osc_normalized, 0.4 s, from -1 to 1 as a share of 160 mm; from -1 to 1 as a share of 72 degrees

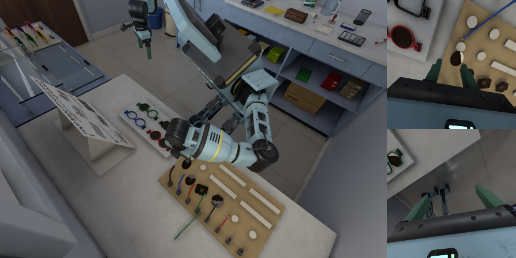R 401 -278 204, 0 0 -100, 0 -100 0, 110. L 499 322 72, -14 -4 -99, -44 90 3, 45. Base. Camera 702 662 793, -35 -49 -80, -85 52 6

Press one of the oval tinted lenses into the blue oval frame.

[0.000, 0.000, 0.000, 0.000, 0.000, 0.000, -1.00, -0.021, 0.090, -0.016, -0.015, 0.010, -0.126, 0.18, 0.000, 0.000, 0.000]
